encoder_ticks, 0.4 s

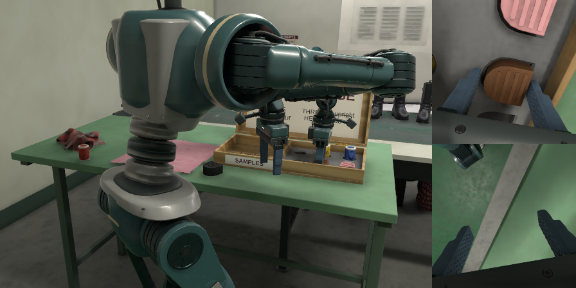R joints 85 27 -107 129 -106 79 -54, 283 -67 100, 1 0 -100, 37 93 0, 82. L joints 82 -9 -118 40 -74 67 -11, 552 -28 34, 0 0 -100, -85 -53 0, 58. Torso joints 428. Base. Camera -447 -789 493, 57 76 -31, 80 -60 0
3018,2359,835,3518,842,2944,1434,82,2985,1950,709,2507,1208,2814,1925,58,428,0,0,2048

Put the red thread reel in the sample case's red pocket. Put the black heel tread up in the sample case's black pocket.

3017,2358,835,3517,842,2945,1435,82,3075,2057,722,2713,1206,2799,1935,62,429,0,0,2048
